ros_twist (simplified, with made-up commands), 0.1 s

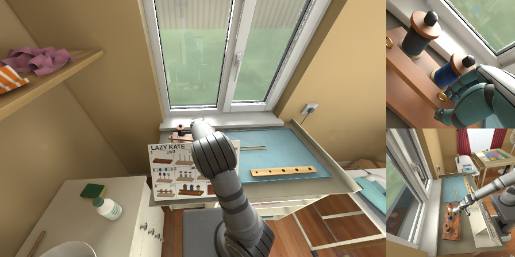R 550 100 114, -8 2 -100, 98 -18 -8, 18, tips 13 23 105, 17 54 105, 3 54 105. Base. Camera 22 154 716, 72 -5 -69, -6 -100 0

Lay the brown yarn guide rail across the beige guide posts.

twist: {linear: {x: 0.003, y: 0.000, z: -0.033}, angular: {x: 0.10, y: 0.00, z: 0.11}}
gripper: {position: 0.004}
thumb: {thumb_x: 0.000, thumb_y: 0.000, thumb_z: 0.000}
index: {index_x: 0.000, index_y: 0.000, index_z: 0.000}
middle: {middle_x: 0.000, middle_y: 0.000, middle_z: 0.000}
cmd_vel: {linear: {x: 0.000, y: 0.000}, angular: {z: 0.00}}
